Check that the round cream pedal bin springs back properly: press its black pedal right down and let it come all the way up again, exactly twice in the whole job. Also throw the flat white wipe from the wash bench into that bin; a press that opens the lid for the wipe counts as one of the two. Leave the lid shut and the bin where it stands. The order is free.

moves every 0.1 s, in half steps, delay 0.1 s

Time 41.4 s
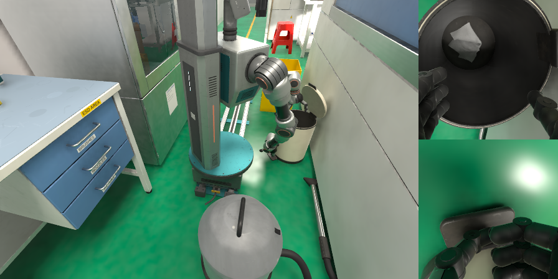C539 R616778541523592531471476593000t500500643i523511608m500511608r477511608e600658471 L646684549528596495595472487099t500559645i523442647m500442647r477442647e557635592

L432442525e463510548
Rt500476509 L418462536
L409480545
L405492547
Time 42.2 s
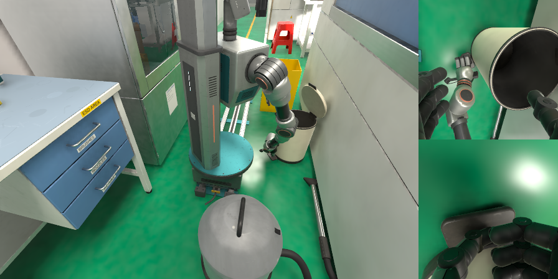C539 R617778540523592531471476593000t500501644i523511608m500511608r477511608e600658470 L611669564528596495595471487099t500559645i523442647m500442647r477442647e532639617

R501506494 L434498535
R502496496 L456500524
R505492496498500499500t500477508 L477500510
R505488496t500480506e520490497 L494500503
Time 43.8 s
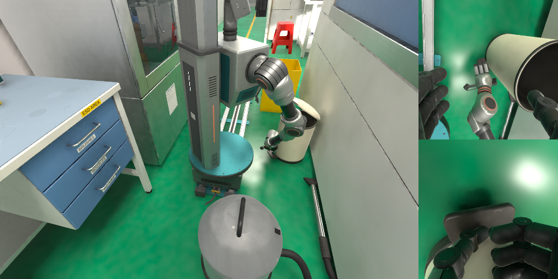C539 R617771540523592530471477593000t500494648i523511608m500511608r477511608e609653467 L595668572527596495595472487099t500559645i523442647m500442647r477442647e517639625

R500492500
R500492500
hold
hold
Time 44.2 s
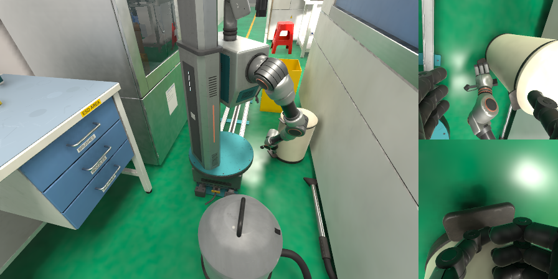C539 R617769540523592530471477593000t500499645i523511608m500511608r477511608e611652466 L595668572527596495595472487099t500559645i523442647m500442647r477442647e517639625

hold
hold
hold
L499500502
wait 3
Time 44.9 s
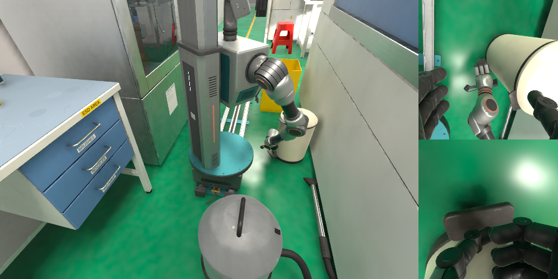C539 R617769540523592530471477593000t500500645i523511608m500511608r477511608e611652466 L595668573527596495595472487099t500559645i523442647m500442647r477442647e517639625

R498508499
R498516499
R500520500
R500520500
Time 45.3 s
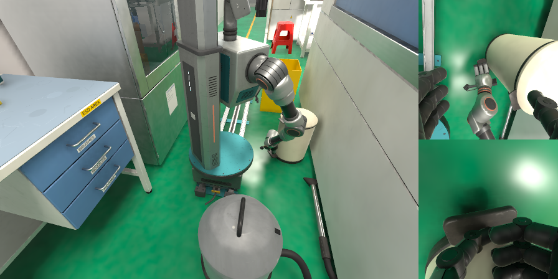C539 R617771540523592530471477593000t500501644i523511608m500511608r477511608e610653466 L595668573527596495595472487099t500559645i523442647m500442647r477442647e517639625

R497524501
R496528503t500496503
R497530501
R496530500t500492506
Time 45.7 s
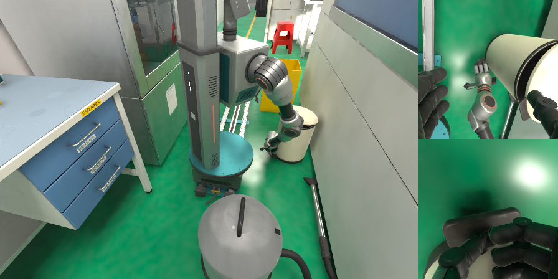C539 R617774540523592530471477593000t500508639i523511608m500511608r477511608e606655468 L595668573528596495595472487099t500559645i523442647m500442647r477442647e517639625

R495528502t500490507
R495526502t500489508
R496524503t500487508
R496520503t500486509
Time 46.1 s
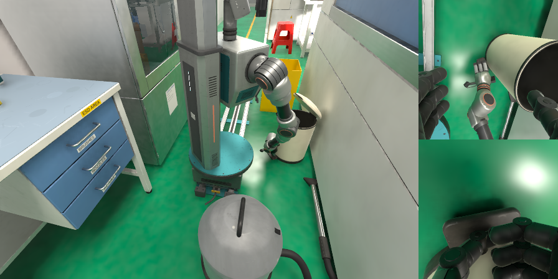C539 R617777540523592531471477593000t500508640i523511608m500511608r477511608e602657470 L595668573527596495595472487099t500559645i523442647m500442647r477442647e517639625

Rt500485509
Rt500484509
Rt500482509
Rt500482509
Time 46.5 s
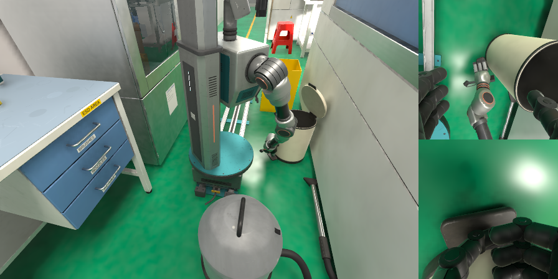C539 R617778541523592531471476593000t500505643i523511608m500511608r477511608e600658471 L595668573527596495595472487099t500559645i523442647m500442647r477442647e517639625

Rt500481509
Rt500480509
R500510496t500480509
R500502496t500479509
R501494494t500478509
R502490492
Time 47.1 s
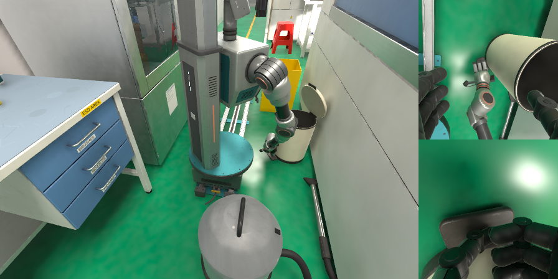C539 R616778541523592531471476593000t500502645i523511608m500511608r477511608e601657470 L595668573527596495595472487099t500559645i523442647m500442647r477442647e517639625

R502488496t500481506
R503488499t500487504
R503486499t500492502
R500486500t500495501
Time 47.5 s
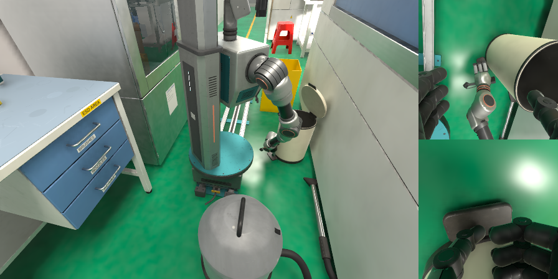C539 R617775540523592530471477593008t500485651i523511608m500511608r477511608e605656468 L595668573527596495595472487099t500559645i523442647m500442647r477442647e517639625

R500490500t500499499
R501492498t500501499e512492502
R500494500t500508497e512492502
R500496500t500510497e506496501
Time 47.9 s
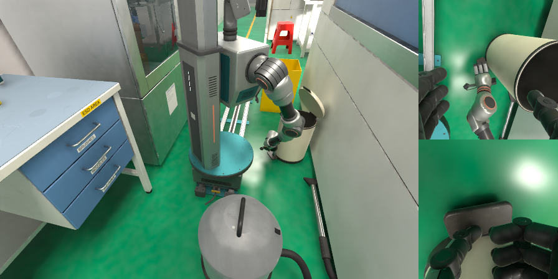C539 R617772540523592530471477593011t500483651i523511608m500511608r477511608e608654467 L595668573527596495595472487099t500559645i523442647m500442647r477442647e517639625

Rt500511497e503498499
R502498501t500509497
R502496501t500506497
R500492500t500506497
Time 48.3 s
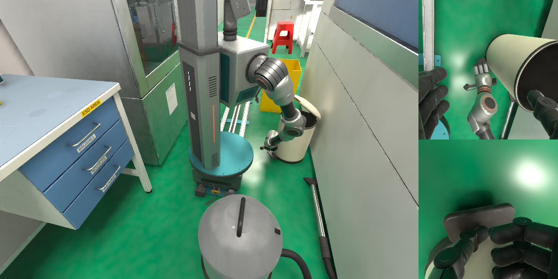C539 R617771540523592530471477593000t500494648i523511608m500511608r477511608e609654467 L595668573527596495595472487099t500559645i523442647m500442647r477442647e517639625

R498488499t500506497
R496478498t500503499
R491464495
R484454487
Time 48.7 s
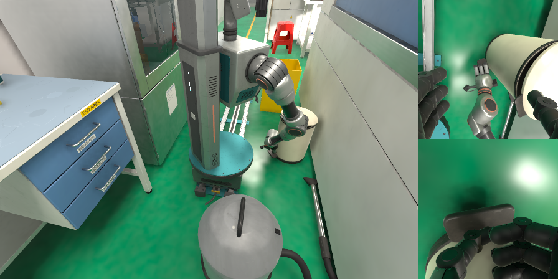C539 R616768540523592530471477593000t500500645i523511608m500511608r477511608e612652465 L595668573527596495595472487099t500559645i523442647m500442647r477442647e517639625

R480448478
R471444469
R466442462
R472452467e525480466
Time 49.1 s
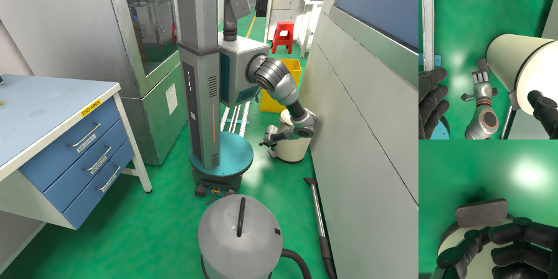C539 R611756535523592530471477593000t500500645i523511608m500511608r477511608e619648457 L595668573527596495595472487099t500559645i523442647m500442647r477442647e517639625

R480468478
R490486488
R497496496
hold
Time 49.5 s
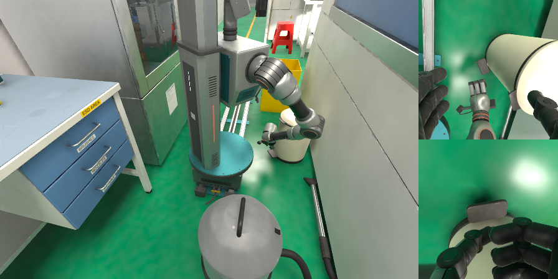C539 R607749530523592530471477593000t500500645i523511608m500511608r477511608e623645451 L595668573527596495595472487099t500559645i523442647m500442647r477442647e517639625

hold
hold
hold
hold
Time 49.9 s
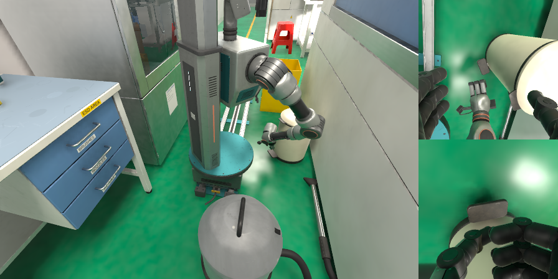C539 R607749530523592530471477593000t500500645i523511608m500511608r477511608e623645451 L595668573527596495595472487099t500559645i523442647m500442647r477442647e517639625

hold
hold
hold
hold
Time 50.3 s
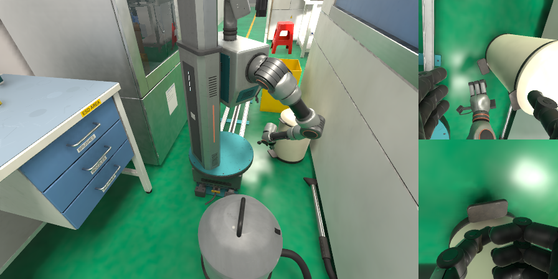C539 R607749530523592530471477593000t500500645i523511608m500511608r477511608e623645451 L595668573527596495595472487099t500559645i523442647m500442647r477442647e517639625

done
